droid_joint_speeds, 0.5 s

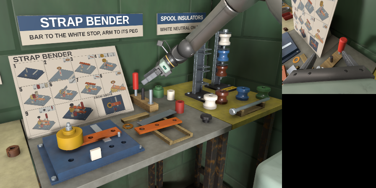R joints 16 42 18 93 -111 -32 -113, 716 107 133, 51 61 -61, 77 -64 0, 87. Torso joints 529. Camera -101 646 404, 80 -50 -33, -54 -84 -2

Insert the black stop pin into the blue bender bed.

[0.01, 0.05, 0.00, -0.03, 0.00, 0.00, -0.03, 0.21, 0.000]
